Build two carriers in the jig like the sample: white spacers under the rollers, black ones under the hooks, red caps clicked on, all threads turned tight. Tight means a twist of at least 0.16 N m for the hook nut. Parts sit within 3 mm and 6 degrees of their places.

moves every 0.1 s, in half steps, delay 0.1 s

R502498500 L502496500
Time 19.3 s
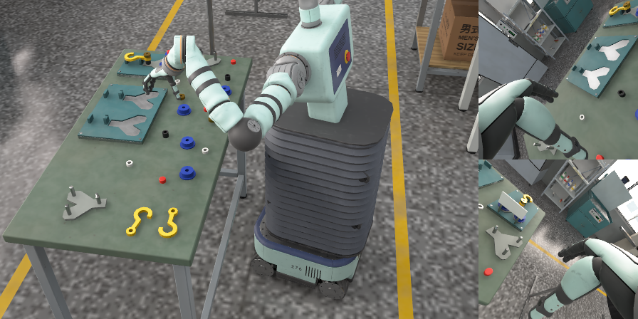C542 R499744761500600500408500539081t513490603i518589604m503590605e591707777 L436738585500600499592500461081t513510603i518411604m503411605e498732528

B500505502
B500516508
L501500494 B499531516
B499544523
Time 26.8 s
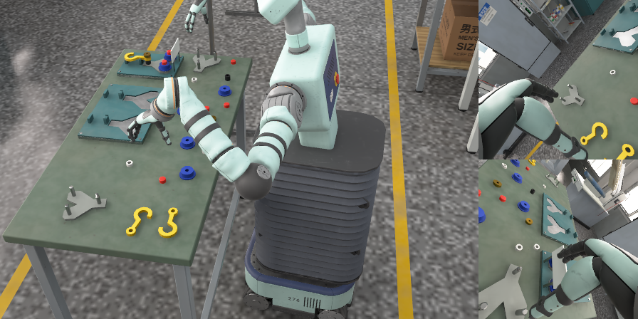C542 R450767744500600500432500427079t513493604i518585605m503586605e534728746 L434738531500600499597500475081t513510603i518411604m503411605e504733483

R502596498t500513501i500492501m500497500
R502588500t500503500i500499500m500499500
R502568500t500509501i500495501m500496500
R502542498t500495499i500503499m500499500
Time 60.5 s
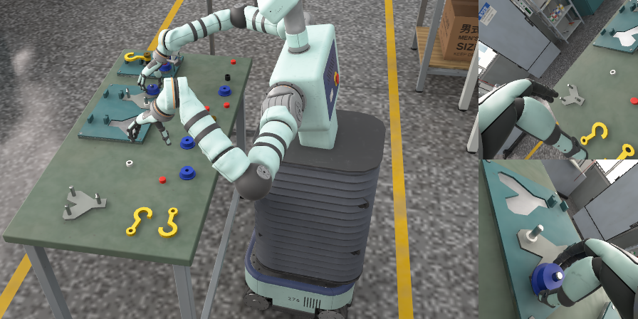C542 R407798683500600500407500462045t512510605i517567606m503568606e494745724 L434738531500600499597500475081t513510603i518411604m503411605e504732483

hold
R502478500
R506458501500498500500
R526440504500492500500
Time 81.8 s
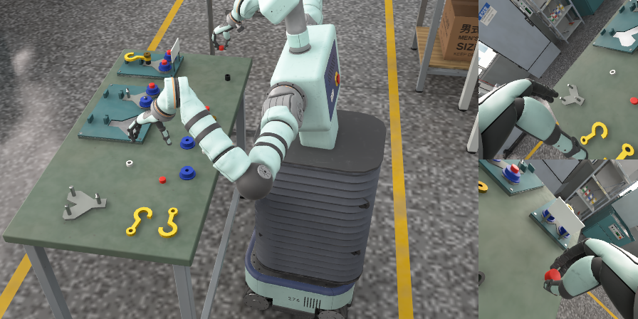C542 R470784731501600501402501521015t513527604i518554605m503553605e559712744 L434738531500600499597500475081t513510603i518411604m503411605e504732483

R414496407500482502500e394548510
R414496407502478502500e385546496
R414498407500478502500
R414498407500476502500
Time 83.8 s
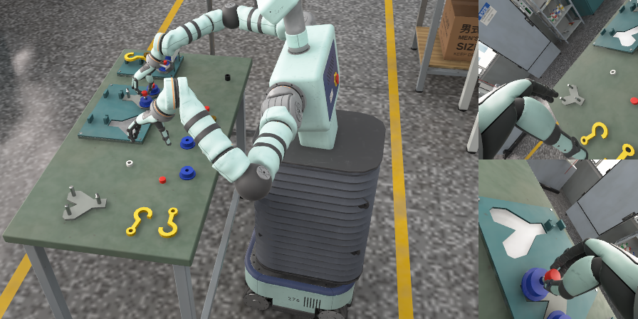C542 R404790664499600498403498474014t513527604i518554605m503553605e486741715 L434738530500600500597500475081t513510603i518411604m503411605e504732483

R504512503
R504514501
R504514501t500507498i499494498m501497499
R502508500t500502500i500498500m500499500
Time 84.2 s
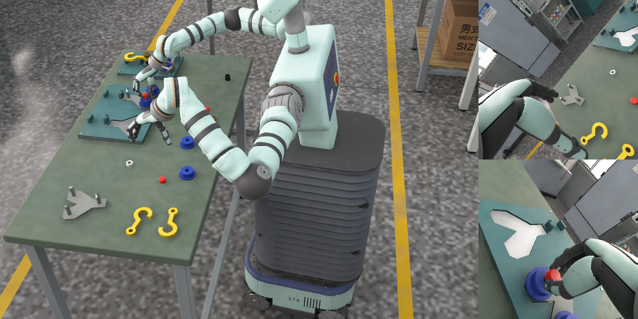C542 R404793663497600492403495475014t512527604i518554605m503553605e488744717 L434738531500600499597500475081t513510603i518411604m503411605e504733483

R502502502t500499500i500501500m500501500
Rt500499500i500502500m500502500
Rt500499500i500502500m500502500
Rt500497500i500502500m500503500
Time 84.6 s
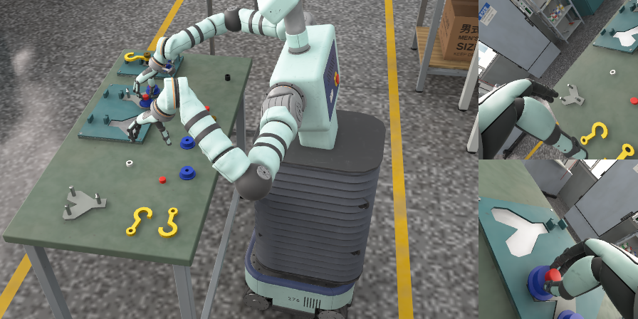C542 R404794663497600492403495475017t512525604i518555605m503554605e488745716 L434738530500600499597500475081t513510603i518411604m503411605e504732483

Rt500493500i500506500m500506500
Rt500491500
Rt500490500i500503500m500505501
Rt500492500m500504501
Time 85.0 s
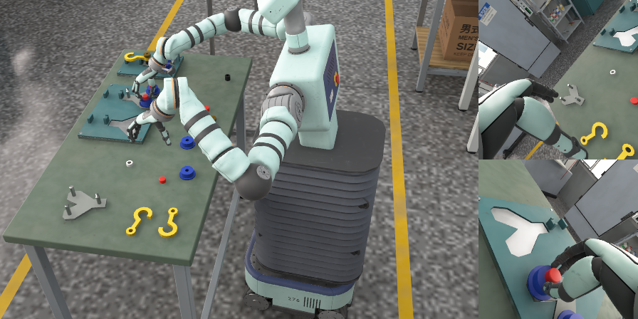C542 R404795664497600492403495475026t512521604i518560605m503559605e488745716 L434738530500600499597500475081t513510603i518411604m503411605e504732483

Rt500498501i499500500m501501501
Rt500502500
R504486501m500499500
R504466501
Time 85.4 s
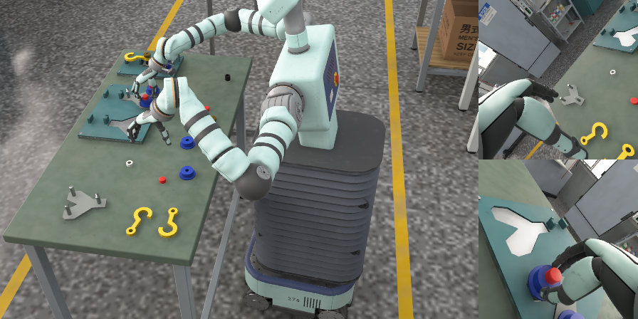C542 R404795664497600492403495475034t512516605i518561605m504562606e488745716 L434738531500600499597500475081t513510603i518411604m503411605e504733483

R496462499502500500500
R484476500506500499500
R474490498508500497500
R472500496509500495500
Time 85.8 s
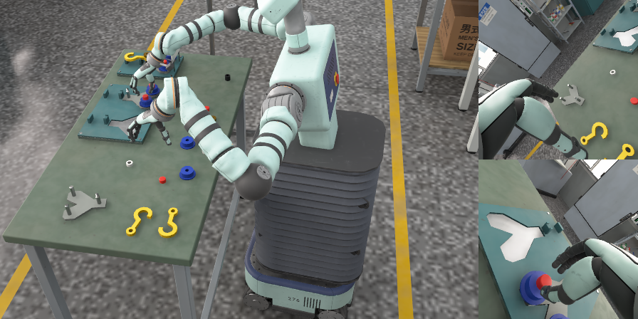C542 R402789663498600495403496474032t512517604i517561605m503562606e486741715 L434738531500600499597500475081t513510603i518411604m503411605e504733483

R478504497508500497500
R492506501
R502510502
R504514503
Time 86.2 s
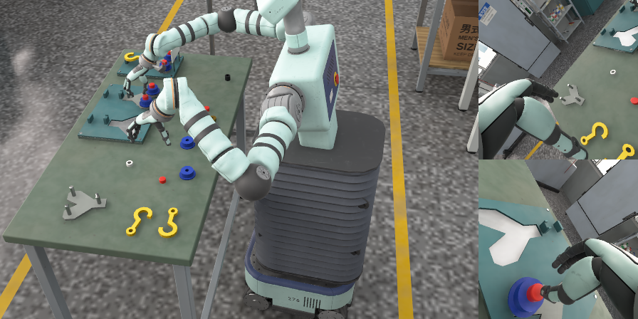C542 R397791663500600500403500474032t512517604i517561605m503562606e482741709 L434738530500600500597499475081t513510603i518411604m503411605e504732483

R504518503
R502526500
R500530500t501499501
hold
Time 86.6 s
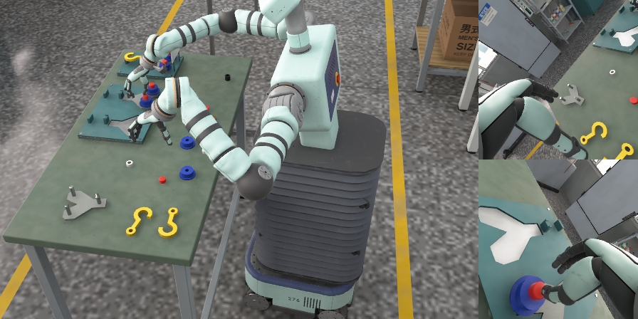C542 R398791663500600500403500474031t511518603i517561605m503562606e482742708 L435738530500600500597500475081t513510603i518411604m503411605e504732483

R499528504t503499502
hold
hold
R501508504t504499502
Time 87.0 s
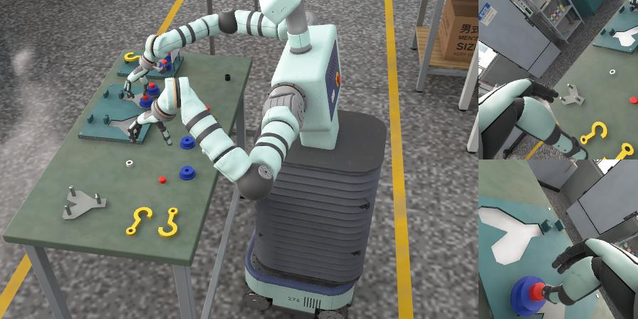C542 R398791663501600500403501474031t511518604i517561605m503562606e482742708 L434738530500600499597500475081t513510603i518411604m503411605e504732483

R505486509
R531464524499498504500
R569446540499496504500t501498500i500501500m500501500
R599458556500492502500t499499499
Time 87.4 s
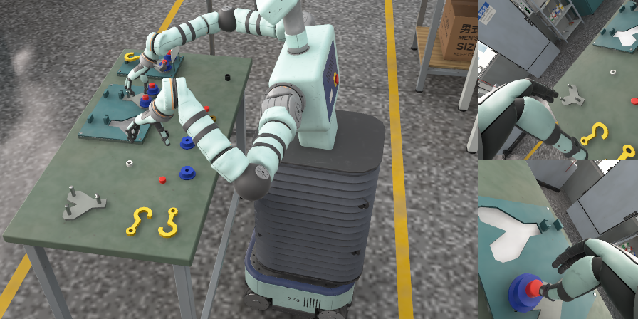C542 R399789665501600500404501474032t514517606i517561605m503562606e484740712 L433739531501600500597499475081t513510603i518411604m503411605e503732483

R614480568500488500500t498499499e584478592
R615492572498482498500
R613498572498478498500
R613500572500474498500
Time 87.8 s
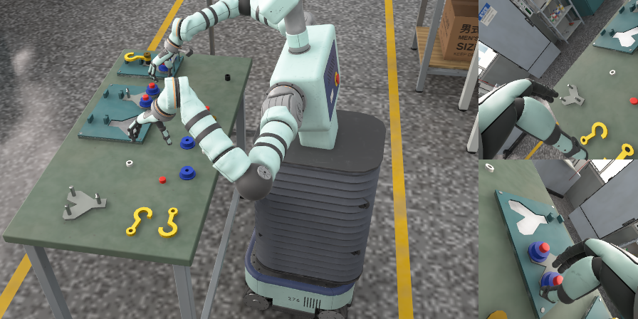C542 R422783678499600500406499465034t513516605i517562605m503563606e502735732 L434738531500600500597500475081t513510603i518411604m503411605e504732483

R615498572500472498500
R617498571498472498500
R617498571498472498500
R615500572500474498500
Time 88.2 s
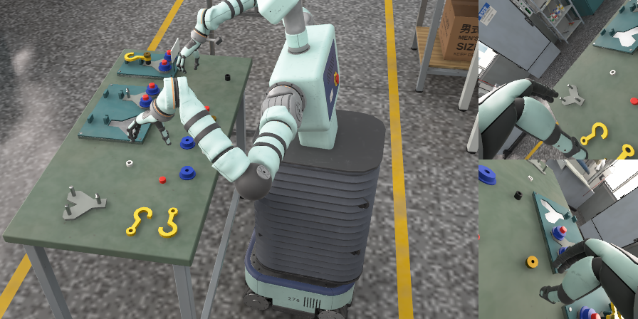C542 R447784694499600500415499447034t513516605i517562605m503563606e529730745 L434738531500600500597500475081t513510603i518411604m503411605e504733483

R612506570500476498500
R600522562498480498500
R587538554500486498500
R558542536500490498500
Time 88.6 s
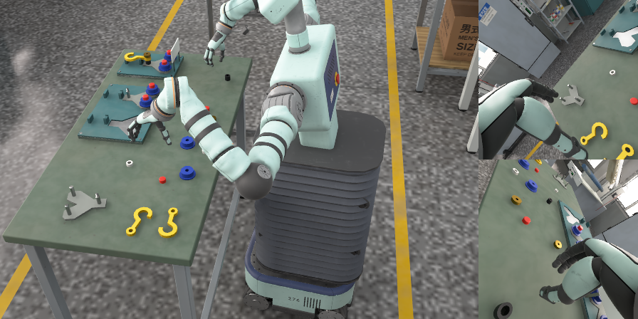C542 R471786709499600500426499433034t513516605i517562605m503563606e553719746 L434738531500600499597500475081t513510603i518411604m503411605e504732483

R526536518500494498500
R509520507
hold
hold
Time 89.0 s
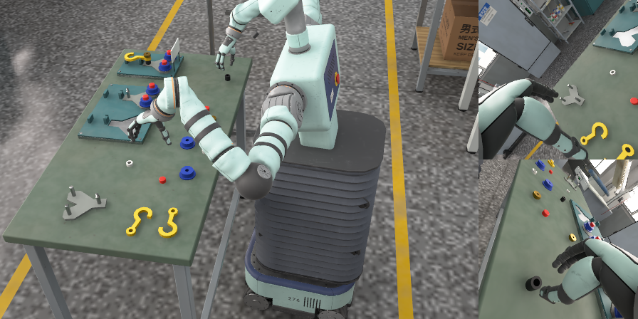C542 R478794714500600500429500430034t513516605i517562605m503563606e557717745 L434738531500600499597499475081t513510603i518411604m503411605e504732483

R502498498
hold
R502500500
R502512500
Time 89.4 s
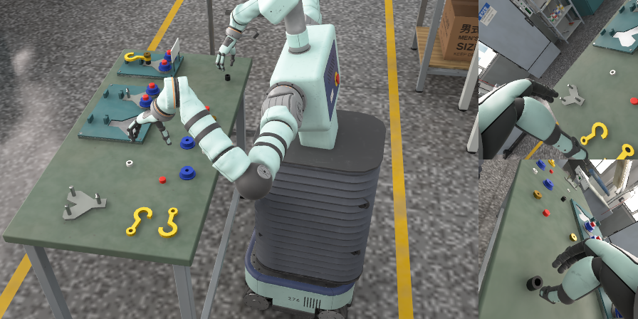C542 R478794714500600500429500430034t513516605i517562605m503563606e557717745 L434738531500600499597500475081t513510603i518411604m503411605e504732483

R502526498
R503534496
R502538498t500504500i500497500m500496500
R502534498t500506500i500495500m500494500
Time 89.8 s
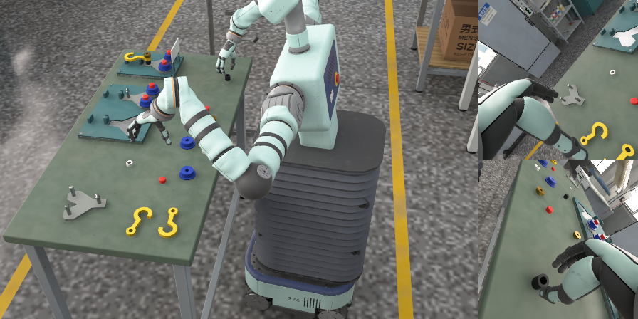C542 R478799713500600500429500430034t513516605i517562605m503563606e555720746 L434738531500600499597500475081t513510603i518411604m503411605e504732483

R504526501i500495500m500494500
R502512500t500505500i500494500m500494500
Rt500505500i500494500m500494500
Ri500494500m500494500
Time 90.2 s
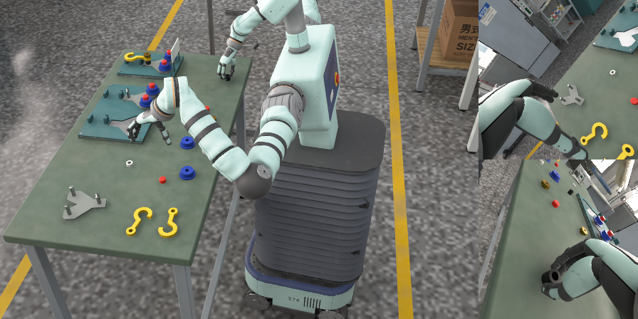C542 R479806713500600500429500430022t513522605i517556605m503556606e554724747 L434738531500600499597500475081t513510603i518411604m503411605e504732483

Rt500505500i500494500m500494500
Rt500500499i500499500m500494500
R502498500t500504499i500497499m500499499
Rt501509498i500494498m500499498
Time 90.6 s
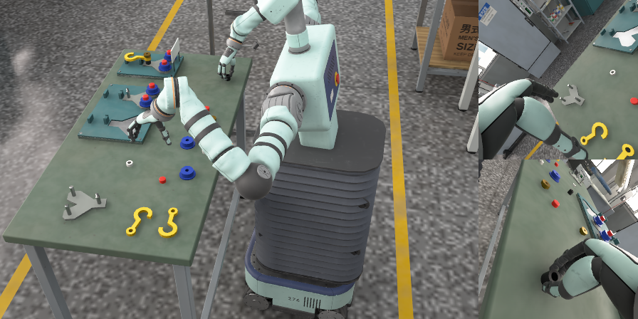C542 R478805713500600500429500430016t513523605i518553606m503550606e554724747 L434738531500600499597500475081t513510603i518411604m503411605e504732483

Rt501513497i500492498m500498498
R502494498
R502476498m501496499
R502452500i499491497
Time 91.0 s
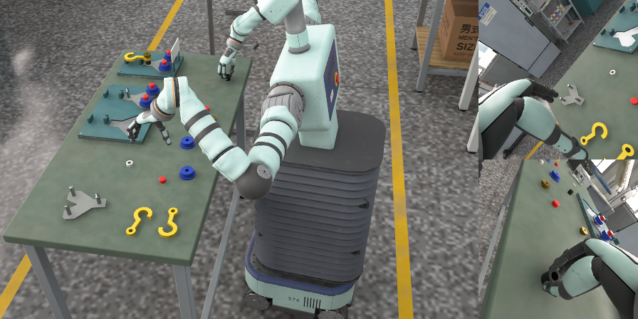C542 R479805713500600500429500430014t513524605i518552606m503550605e554723747 L434738531500600499597500475081t513510603i518411604m503411605e504732483

R502424500
R502408500t501512497
R502422498
R502446498
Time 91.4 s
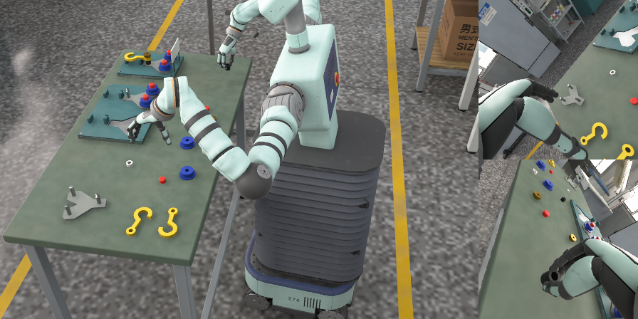C542 R479790713500600501429500430014t513524605i518552606m504550606e558715745 L434738531500600499597500475081t513510603i518411604m503411605e504732483

R500472500
R500490502
hold
hold
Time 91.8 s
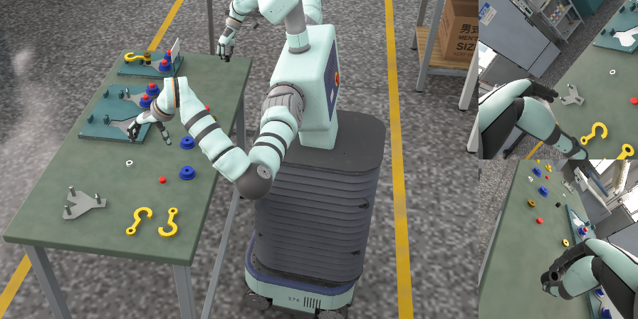C542 R478783713500600500429500430014t513524605i518552606m504550606e560712744 L434738531500600499597499475081t513510603i518411604m503411605e504732483

B500501501
B502506505
B504517514
B507529524
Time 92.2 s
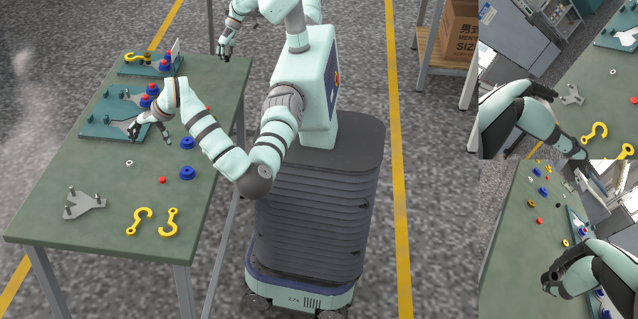C542 R478784712500600500429500429014t513524605i518552606m504550606e558712743 L434738530500600499597500475081t513510603i518411604m503411605e504732482

R498494488 B509540533
B511549541
B513556547
B513560550
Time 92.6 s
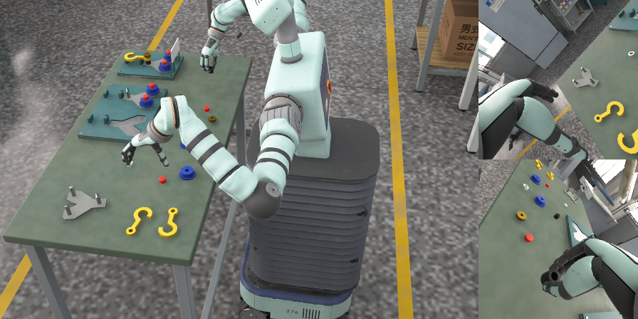C542 R460784689500600500437500423014t513524605i518552606m504550606e538712727 L434738503500600499599499485081t513510603i518411604m503411605e509733462

B513561551
B513560551
B513557548
B511551543
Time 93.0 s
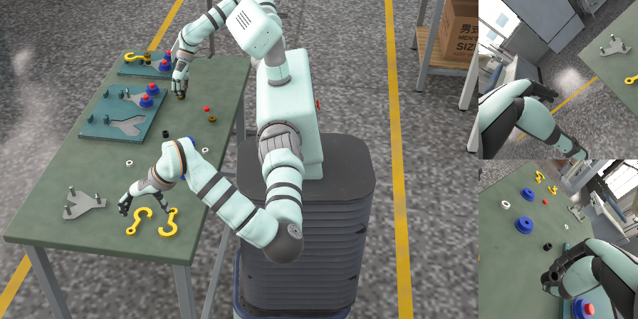C542 R437784648500600500449500414014t513524605i518552606m504550606e508712698 L441738460500600500600500500081t513510603i518411604m503411605e521732432

B510544537
B508534528
B505522518
B502509508
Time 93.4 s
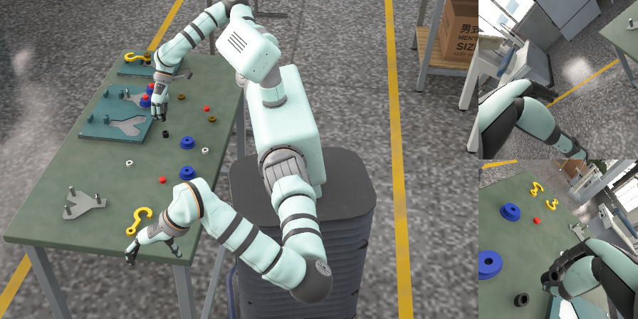C542 R425783615500600501460501409014t513524605i518552606m504550606e490712674 L450739429500600500599500512081t513510603i518411604m503411605e533732411

hold
hold
hold
Rt502513496
